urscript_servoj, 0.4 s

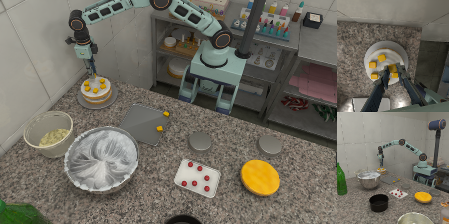R joints 55 50 -3 61 2 71 13, 374 -532 996, -1 1 -100, -95 -31 1, 23. Torso joints 383. Base. Camera 1096 137 1784, -61 -22 -76, -37 93 3
servoj([0.9666, 0.8656, -0.0557, 1.0588, 0.0402, 1.2320, 0.2347])
rq_move(212)
set_torso([0.383])
set_base([0.000, 0.000, 0.0000])

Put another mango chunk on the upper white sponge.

servoj([0.9759, 0.9056, -0.0578, 1.0721, 0.0420, 1.1698, 0.2226])
rq_move(215)
set_base([0.000, 0.000, 0.0002])
